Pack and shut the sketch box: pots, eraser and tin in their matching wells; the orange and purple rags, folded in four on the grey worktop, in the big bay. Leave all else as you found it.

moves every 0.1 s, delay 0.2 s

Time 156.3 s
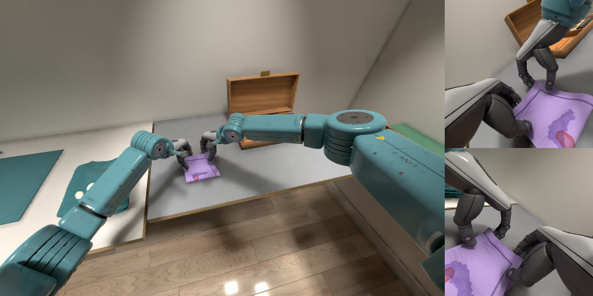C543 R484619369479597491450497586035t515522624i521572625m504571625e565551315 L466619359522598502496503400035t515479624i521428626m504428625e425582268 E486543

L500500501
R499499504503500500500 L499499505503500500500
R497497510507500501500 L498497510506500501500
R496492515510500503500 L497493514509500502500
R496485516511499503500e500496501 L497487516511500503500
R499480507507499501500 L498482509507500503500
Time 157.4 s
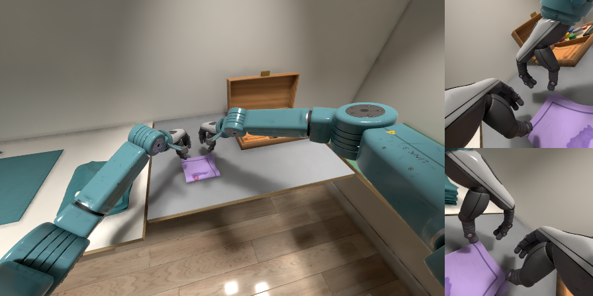C543 R485610368483598504447487584036t515521624i521573625m504572625e571546315 L465610361514598513493514401036t515479624i521428626m504428625e423582267 E486543

R514509460497498489500 L508509463492503508500
R508506473497498493500 L506506476494502506500
R504504487498499496500 L503504488496501503500
hold
hold
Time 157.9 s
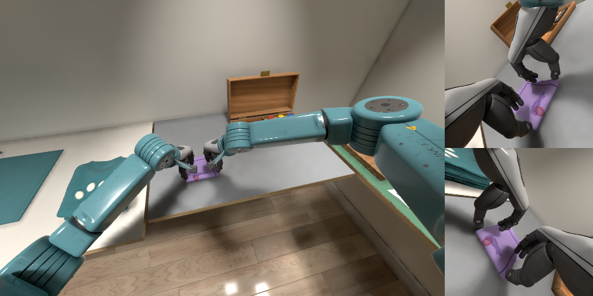C543 R492614349500600499443501582036t515521624i521573625m504572625e575544314 L469614342500600499488499401036t515479624i521428626m504428625e422586264 E486543

hold
R500504499 L501504500
R499509498 L501508499
R499514498499500500500 L500513498
R499516498 L499516498500500501500
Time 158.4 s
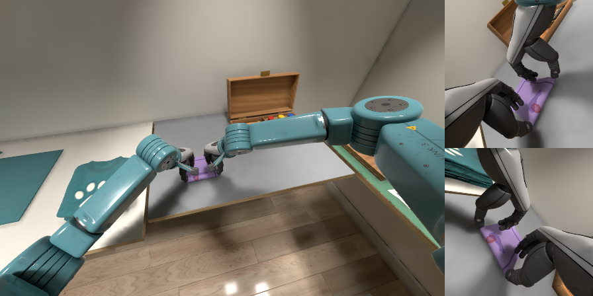C543 R493615348501600499443502582036t515521624i521573625m504572625e574545314 L469616341500600498488498401036t515479624i521428626m504428625e422586263 E486543

R500514498 L500515499
R500511499 L500511500
L500505500
R500503499 L500502499
R502503494 L502502494
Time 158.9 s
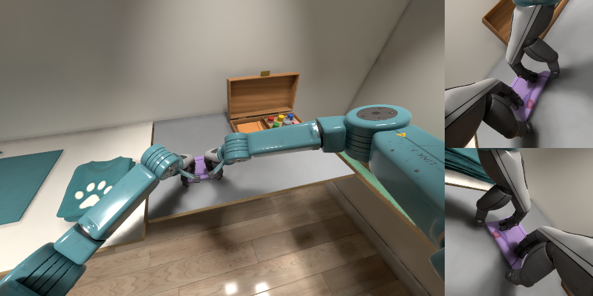C543 R492622347501600498443502582036t515521624i521572625m504572625e573548314 L469622341499600498488498401036t515479624i521428626m504428625e422588262 E486543

R504502486m500501501 L503501486
R507502473e511500498 L506501474i500501499
R509503462i500499501e513501496 L508502464e490511483
R510503456i500499500e514504495 L510501458
R511503456499500500500e514507495 L509501458500500500500
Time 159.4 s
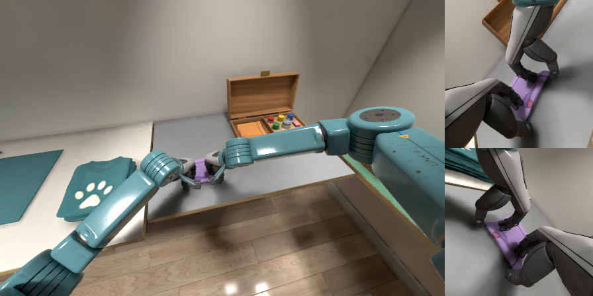C543 R494621340501600499443501582037t515521624i521573625m504573625e578548313 L471622333500600499488498401037t515479624i521427625m504428625e420592256 E486543

R509504465502499502500e513510494 L507502468504500499500
R507506476507499505500e513515492 L504504479510500499500
R506508482513500509500e516523488 L502506484518500498500
R506509483519500513500m500498500e519532483 L502507485524500497500
R506510484520500515500e518535480 L502508486524500497500
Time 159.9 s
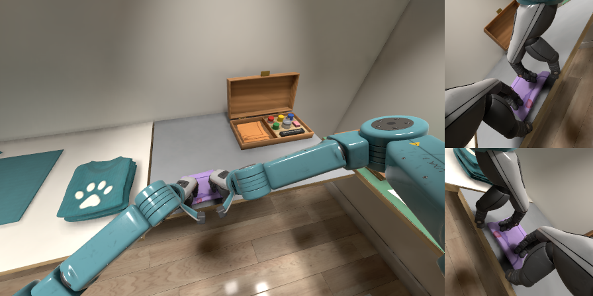C543 R498622324495600508442491581037t515521624i521572625m504574625e585555309 L475623317501600510488510401037t515479624i521427625m504427625e415599243 E486543

R505510484518500514500m501496500 L503507486523500497500i500501501m500501500
R505509482516500512500m501495499 L504507484521500497500m500502500
R505507480515500511500m501494499 L504506482518501498500
R504505485512500509500m500493499 L503504487515501498500
R502503493511500508500 L502502494514500498500
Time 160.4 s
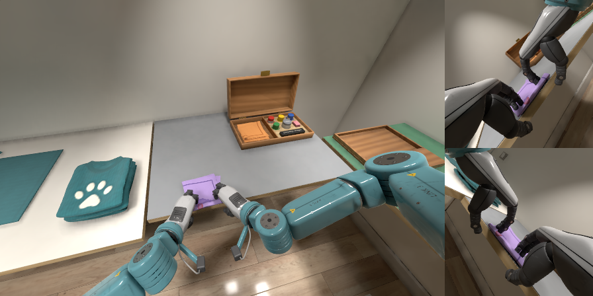C543 R500625317472587540450451571037t515521624i521572625m504575626e592571299 L477625310506587549490549414037t515479624i521427626m504427625e412604221 E486543

R500502498513500509500m500495499e498512492 L500500500516500498500i500500499
R500501500514500510500 L500499501518500498500
R499500500512500509500 L500500501515500498500m500499500
R500500500509500506500m500502500 L500500500510500499500
Rm500504500
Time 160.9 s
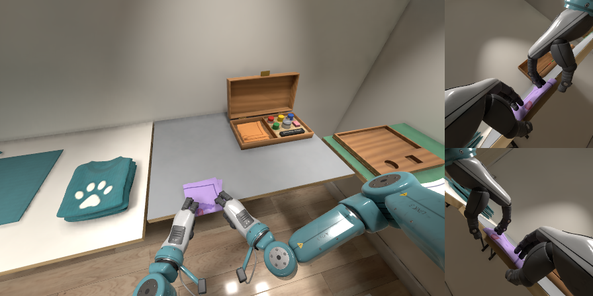C543 R500626315459570559460428557034t515521624i521572625m504569625e592579294 L477625309509569571491572431036t515479624i521428625m504428625e415606211 E486543

L500500500
hold
hold
R498498503499500499500t500505500i500496500m500496500 L501499504t500495500i500504500m500505500
R496497506498500499500 L501497508498500500500
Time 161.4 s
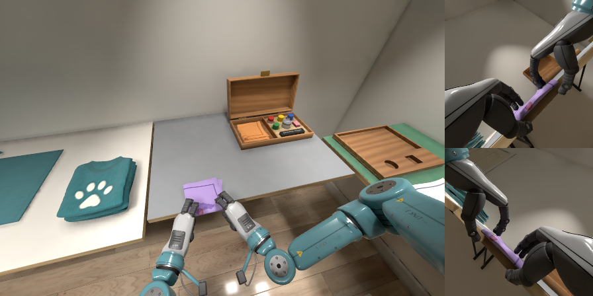C543 R500625315456565562463424553036t515521624i521572625m504572625e591580293 L477625309509565576492576436036t515479624i521428625m504427625e415607210 E486543

R495496507498500499500i500496500m500496500 L501496509497500500500t500495500m500505500
R495496507498500498500t500504500i500496500m500496500 L501496508497500500500t500495500i500504500m500505500
R496496504497500498500i500496500m500496500 L501497505497500501500t500496500m500505500
R499497502t500503500i500496500m500496500 L500497502497500501500t500496500i500504500m500505500
R501498500498500499500t500504500i500496500m500496500 L500498499497500500500t500496500i500504500m500505500
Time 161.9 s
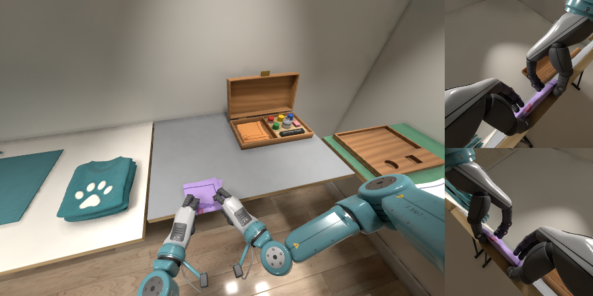C543 R497624318458569560461427556023t515528624i521566625m504566625e591578295 L478623313509568573492573432022t515472624i521434625m504435625e416607214 E486543

R501499499498500498500t500504500i500496500m500496500 L500499498497500500500t500496500i500504500m500505500
R501500499497500498500t500504500i500496500m500496500 L500499499497500501500t500496500i500504500m500505500
R501499499497500498500t500504500i500496500m500496500 L500499499497500501500t500495500i500504500m500505500
R501499499498500498500t500504500i500495500m500496500 L500499499497500500500t500495500i500504500m500506500
R500499499498500498500t500504500i500495500m500496500 L499499499497500500500t500495500i500504500m500506500
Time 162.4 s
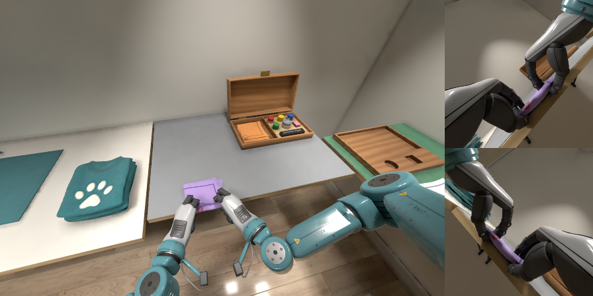C543 R498623317460572556459431559012t515533624i521560625m504560625e592576296 L478623312508572569491569428009t516466625i521440625m504443626e415606215 E486543

R500499500498500499500t500504500i500495500m500496500 Lt500495500i500504500m500506500
R500498501498500499500t500504500i500495500m500496500 L500498500498500500500t499495499i500504500m500506499
R500493502497500499500t500505500i500494500m500495500e500492505 L500493502497500500500t500494500i500505500m500507499e495498509
R499486504496500499500t500506500i500493499m500495500e502487508 L499485504495500499500t500492500i500506500
R498474507492500498500t500507499i500492498m500494499e505479510 L497472508491500497500t500497499i500507499m501502498
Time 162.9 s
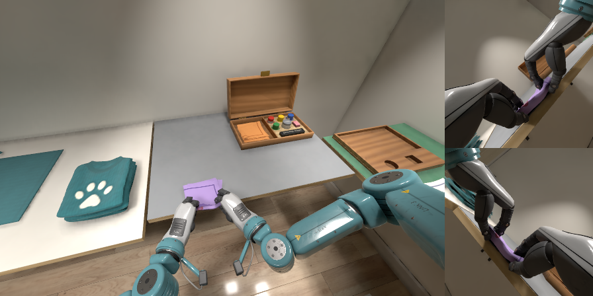C543 R498622317462576553457434562004t516536625i521554626m504555626e592574297 L478621312508575565491566425001t515462625i521444626m504449627e414606217 E486543

R498462510488500497500t499504499m500494499e507470513 L497459511487500496500i500508498
R498454512485500496500t500507498i499495499m500498499e506461516 L497451512484500496500t500486496i499509497m501507497
R498451512483500496500t501517495i498490496m500495497e505455515 L498450512483500497500t501476493i498514495m500510496
R502452512482500496500t502527490i498484493m500492495e507452511 L503452512482500496500t502466488i497519492m501513494
R507457510483500495500t503533486i498480491m501490494e511452506 L510457510482501496500t503465486i497522491m501514493
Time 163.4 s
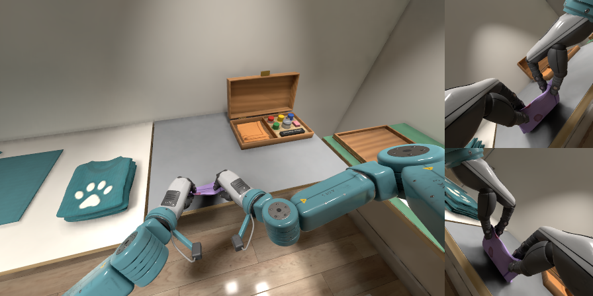C543 R497602322466587535454452575001t515535626i521551626m504552626e595557304 L477601317513588546495547412000t515462626i522447627m504449627e413600237 E486543

R521470508485498494500 L525471507484502498500e526478551
R534483505487496494500 L539485505487503500500t502465485e528475546
R544494503489496494500 L549496504489503501500m496514492e529474541
R548500502490496494500m499490495 L552501503490503501500e535478532
R546502502491496494500t503533486 L550502503490503501500e536479526
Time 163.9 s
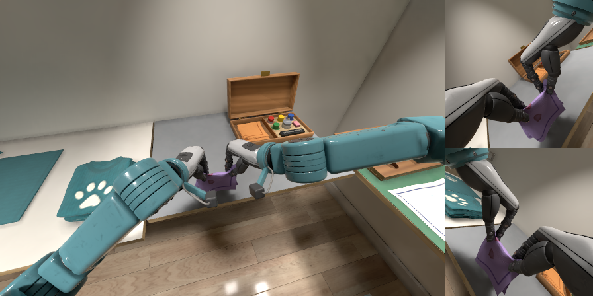C543 R510588325475596511447477582001t515535626i520550626m506552626e608538298 L492588320517596521492522403000t516462627i523448626m507448628e426588263 E486543

R542502502492496495500 L545502502491503501500t503464485e528475525
R531502501494497496500 L533501502494502500500e516475520
R519501501496498497500 L520501501496501500500e507481513
R508501500 L509500500e503490506
hold
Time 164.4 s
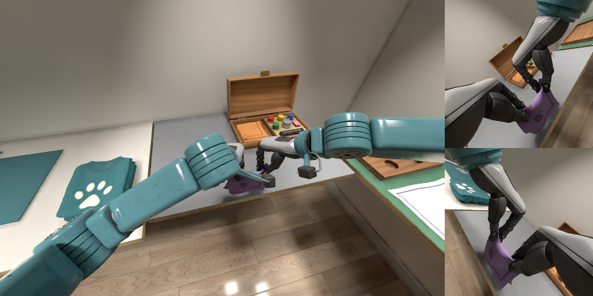C543 R529589325482598497441491580001t515535626i520550626m504552626e621535284 L512589321516599506488508401000t515462627i523448626m501449627e438576274 E486543

hold
hold
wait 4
B503498500
B510492500
B520484499
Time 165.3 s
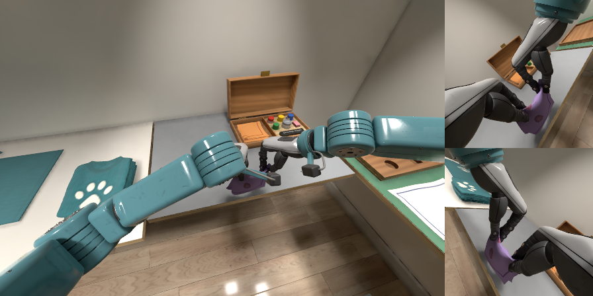C543 R530589325483599497441492580001t515535626i520550626m504552626e622535284 L513589321516599506488508401000t515462627i523448626m501449627e439576275 E486543

B531477499
B539471499
B545466498
L501500501 B548463498
B548463498
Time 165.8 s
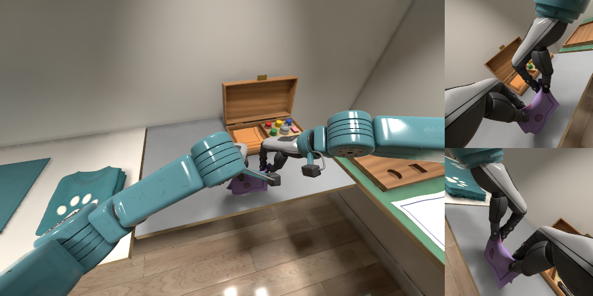C543 R530589325483599497441492580001t515535626i520550626m504552626e623535286 L513589321516599506488508401000t515462627i523448626m501449627e440576278 E486543

R500500500 B546465498
B542468498
B536473499
B527480499
B517487500
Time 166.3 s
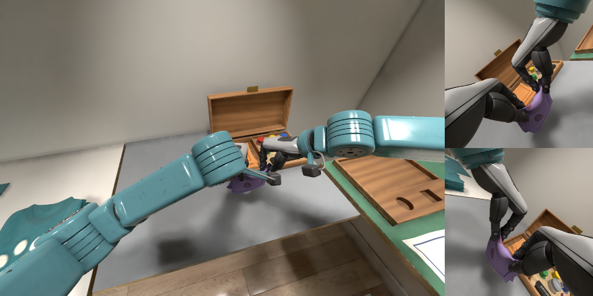C543 R530589325483598497440492580001t515535626i520550626m504552626e622535285 L513589321516599506488508401000t515462627i523448626m501449627e440576277 E486543

hold
hold
hold
hold
hold
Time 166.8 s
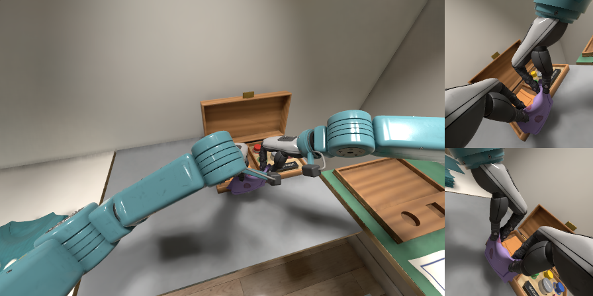C543 R530589325483599497440492580001t515535626i520550626m504552626e622535283 L513589321516599506488508401000t515462627i523448626m501449627e439576275 E486543

hold
hold
hold
hold
hold
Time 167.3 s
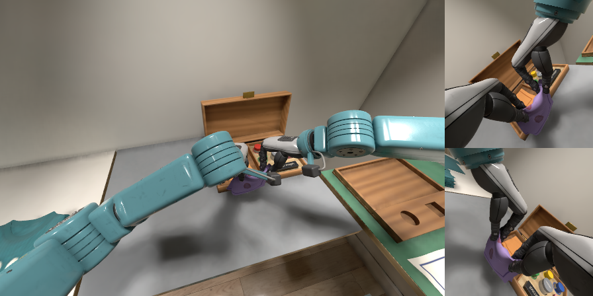C543 R530589325483599497441492580001t515535626i520550626m504552626e622535283 L513589321516599506488508401000t515462627i523448626m501449627e439576275 E486543

hold
hold
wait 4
R500501501 L500501501
R499503505 L499503505
R497507511 L497508510e493495503
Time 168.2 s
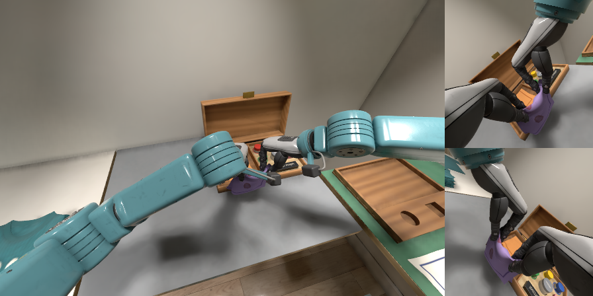C543 R530589325483599497441492580001t515535626i520550626m504552626e621535283 L513589321516599506488508401000t515462627i523448626m501449627e439576275 E486543

R494514520 L494514520e487488506
R493520529 L492520529e485485507
R491522535 L491523535e490491504
R491523537 L490523537e497497501
R490522538501501500500 L490522538e501498501
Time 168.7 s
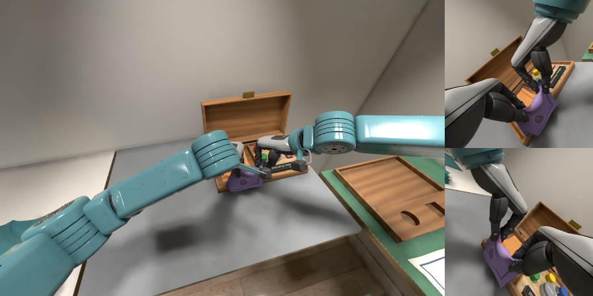C543 R527596335483599497440493580001t515535626i520550626m504552626e615536291 L510596331516599506488508401000t515462627i523448626m501449627e434571277 E486543

R490521537 L491521537e501489505
R492518534 L492518533e501482508
R493515530 L493515529e502480509
R494513525501500500500 L493513526501500500500e505484507
R494513523 L493513524e507488505
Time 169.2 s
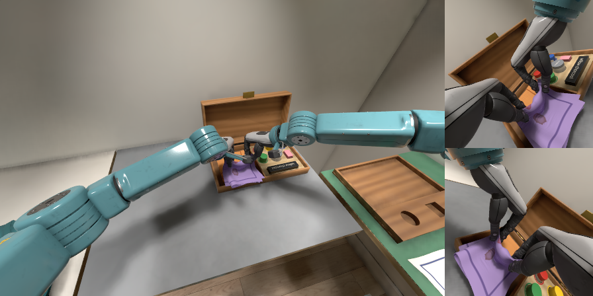C543 R522607354483599497441492580001t515535626i520550626m504552626e604539302 L505607350516599506488507401000t515462627i523448626m501449627e435564280 E486543

R494512523502500501500 L494512523501500500500e510490504
R495512522 L495512522502500500500e513494502
R496510519 L496509518
R496507514 L497507513
R498503507 L498504507
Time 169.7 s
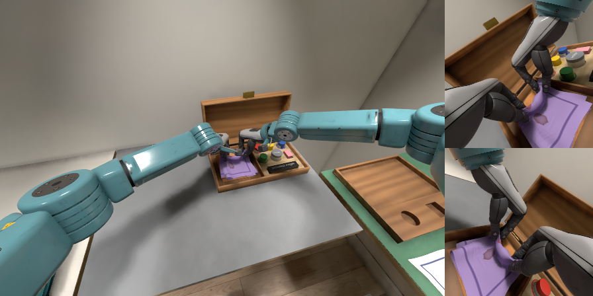C543 R519614367482598499441491580001t515535626i520550626m504552626e595542307 L502614362516599508488509401000t515462627i523448626m501449627e441560282 E486543

hold
R500500500
hold
L500501500
hold
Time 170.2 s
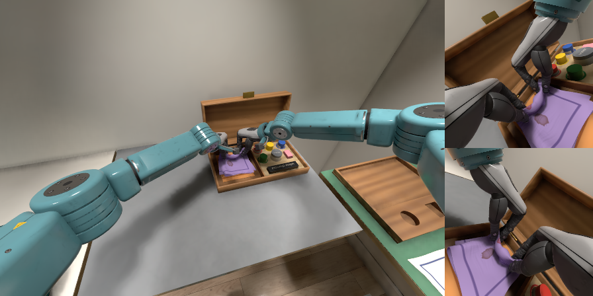C543 R518615369482598499441490580001t515535626i520550626m504552626e593543308 L501615365516598508488510401000t515462627i523448626m501449627e443560282 E486543

hold
R500500499
hold
hold
hold
Rt503530488i499484493m501492496 Lt503468487i497518492m504511493
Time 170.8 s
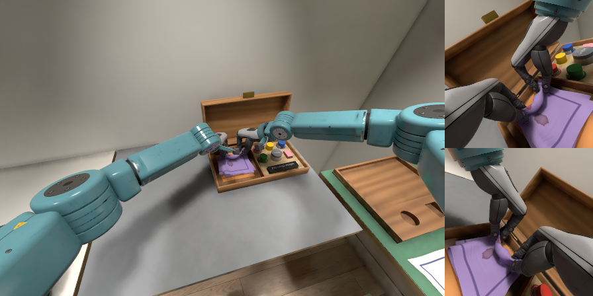C543 R518615369482598499441490580001t515535626i520550626m504552626e593543308 L501615365516598508488510401000t515462627i523448626m501449627e443560282 E486543

Rt502516494i500496498m501500498 Lt501484494i498503498m503502496
Rt501500497i501507499m500509499 Lt500502498i500493499m501491498
Rt500494499i501513500m500512500 Lt500510498i501491498m500490498
Rt500491499i500514499m500511500 Lt500512498i501490499m500488499
Ri500510500m500506500 Li500493500m500493500
Rt500497500i500503500m500501500 Lt500504500i500497500m500497500
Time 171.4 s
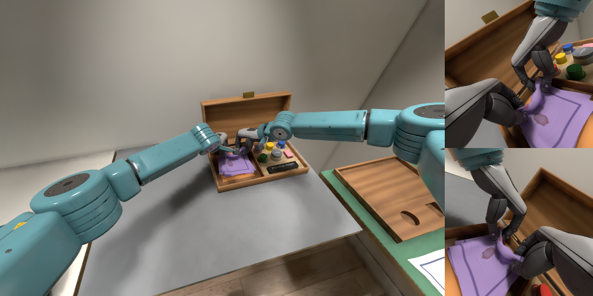C543 R518615369482598499441490580012t515533624i521560625m504562625e593543308 L501615365516598508488510401010t515465624i521440625m504440625e443560282 E486543

Ri500499500 Lt500500501
R499499503502500500500t500501500 L499498503501500500500i500501500
R498496507504500501500t500501500i500499500 L498494508504500501500t500499500
R498488508506500502500 L498487509507500502500
R499479505509500502500 L499478504510500503500
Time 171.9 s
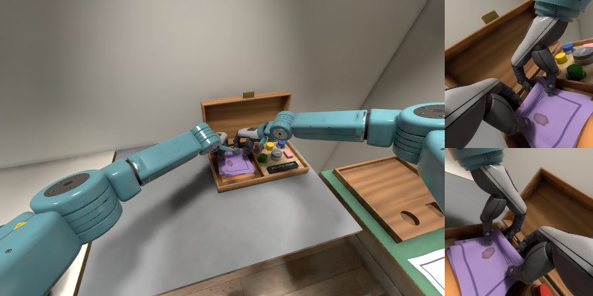C543 R518615370482598501441489580020t515529624i521564625m504564625e593543308 L501615366515598509488511401021t515471625i521435625m504435625e443560282 E486543

R501471495510500502500 L501471493510500503500
R505467482509500502500 L502468478508500502500
R507463480506501502500 L495471470505500501500
R506459490503503501500 L480479470501500502500e461492496
R503454504501505499500 L465487472497501502500e455491493
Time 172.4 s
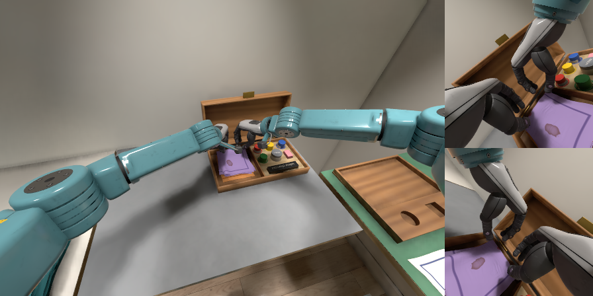C543 R519601368479596516442475577020t515529624i521564625m504564625e603541302 L501601362511596524487526404020t515471624i521436625m504435625e432558282 E486543

R502449514501506499500e498475502 L453490472495501502500e449491487
R502446519501507499500e493473504 L448491471495501502500e448491482
R503445522500508498500 L446491471495501502500e449490478
R503449527500509498500 L446492471494501502500e451490474
R503455535501511498500 L446492472494501502500e454488471
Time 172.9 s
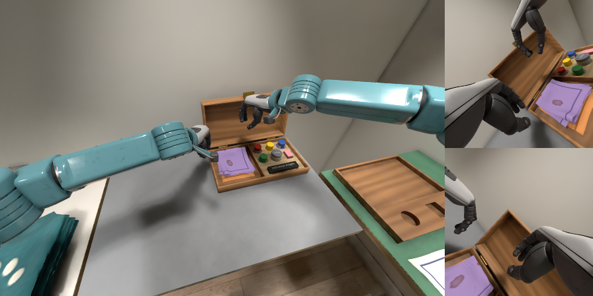C543 R521575373481596520450473582020t515529624i521564625m504564625e602529303 L480594347508598521485522403020t515471624i521436625m504435625e406553275 E486543

R504467541501513498500 L447492471494500502500e457487468
R504481543501516497500 L446491471494500502500e460487464
R504493537501514497500 L446491472494501503500e463486461
R503500526501510498500 L446492472495501502500e466486458
R502503514501506499500 L447491471495501502500
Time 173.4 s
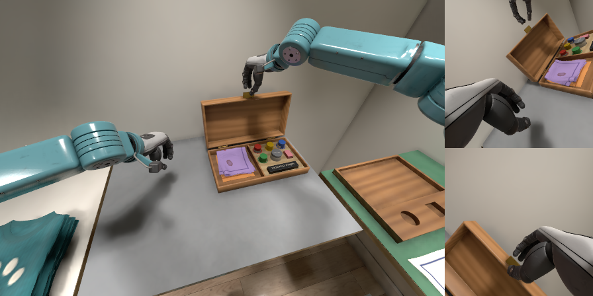C543 R523557392491597524469474592020t515529624i521564625m504564625e587522309 L451589331505599512484512402020t515471624i521436625m504435625e383547256 E486543

R501502506 L447491471495501502500
R500501501 L450491473495501502500
L454492475495500502500
L463494481496500502500
L475496487
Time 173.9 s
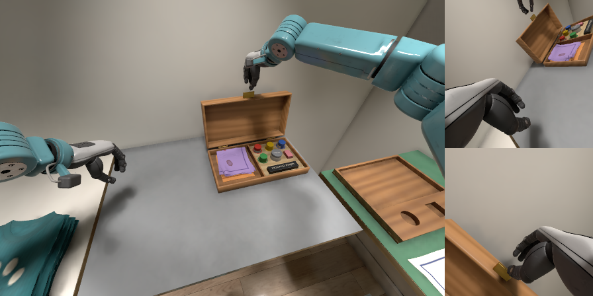C543 R524558398494597525476474593020t515529624i521564625m504564625e584522311 L424585315501600504482504402020t515471624i521436625m504435625e370541232 E486543

L487498493498500501500
L495499498
hold
hold
hold
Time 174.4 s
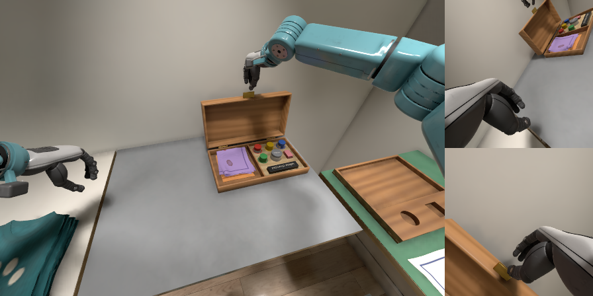C543 R524558398494597525476474593020t515529624i521564625m504564625e584522311 L414583310500600500482500402020t515471624i521436625m504435625e369540226 E486543

hold
hold
L500501499
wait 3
R500507500
R500515499t500506498i500496499m500498499
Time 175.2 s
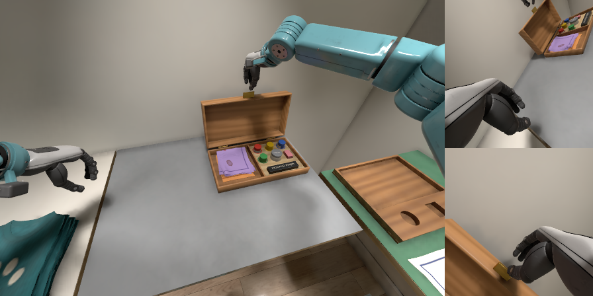C543 R524558398494597525475474593020t515529624i521564625m504564625e584522311 L414583310500600500482500402020t515471624i521436625m504435625e369540226 E486543

R501519497t500501500i500499500m500498500
R502518494500500502500t500504500i500498500m500499500
R506509483502499504500t501511497i500493498m500496499
R510500470505498507500t500499500i500499500m500499500
R514498455508497510500t500501500i500498500m500499500
